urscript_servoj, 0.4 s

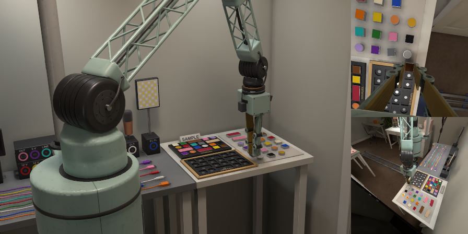R joints -26 53 104 -1 23 28, 731 345 62, 2 0 -100, -1 -100 0, 27. Torso joints 226. Base. Camera -183 -1168 795, 34 88 -32, 93 -37 -4
servoj([-0.4592, 0.9198, 1.8071, -0.0140, 0.3950, 0.4845])
rq_move(216)
set_torso([0.226])
set_base([0.000, 0.000, 0.0000])

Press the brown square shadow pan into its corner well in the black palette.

servoj([-0.4763, 0.9064, 1.8765, -0.0005, 0.3623, 0.4884])
rq_move(229)
